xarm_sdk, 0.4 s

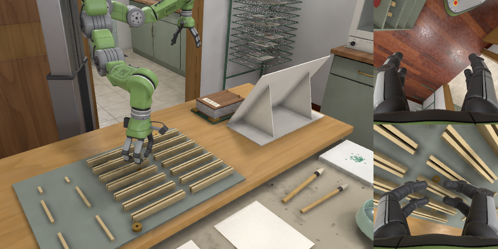R 252 -594 47, -10 -10 -99, -32 -94 13, 28, tips 18 -22 131, 18 22 131, -18 22 131, -18 -22 131. L 438 353 169, 0 0 -100, -94 33 0, 126, tips 19 74 147, 18 -74 147, -18 -74 147, -18 74 147. Base. Camera 365 -1447 651, 4 87 -49, 100 -4 2
right.set_servo_cartesian([251.7, -594.2, 46.9, 172.8, 3.4, -19.2])
right.set_gripper_position(186)
right.move_thumb(18.4, -21.9, 130.6)
right.move_index(18.4, 21.8, 130.7)
right.move_middle(-18.4, 21.8, 130.6)
right.move_ring(-18.4, -21.9, 130.9)
left.set_servo_cartesian([437.8, 353.2, 168.9, 180.0, -0.3, -109.6])
left.set_gripper_position(850)
left.move_thumb(18.8, 74.3, 147.0)
left.move_index(18.4, -74.2, 146.7)
left.move_middle(-18.4, -73.8, 146.8)
left.move_ring(-18.4, 73.7, 146.5)
base.move(0.0, 0.0, 0.0)

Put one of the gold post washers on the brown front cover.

right.set_servo_cartesian([247.2, -588.7, 42.4, 178.1, 0.3, -46.6])
right.move_thumb(18.3, -21.8, 130.7)
right.move_index(18.4, 22.2, 130.6)
right.move_middle(-18.4, 22.2, 130.5)
right.move_ring(-18.4, -21.7, 130.8)
left.set_servo_cartesian([438.0, 353.3, 168.6, 180.0, -0.3, -109.5])
left.move_thumb(18.8, 73.6, 146.5)
left.move_index(18.4, -74.1, 146.7)
left.move_middle(-18.4, -73.0, 146.9)
left.move_ring(-18.4, 73.5, 146.4)
base.move(-0.1, 0.0, 0.0)
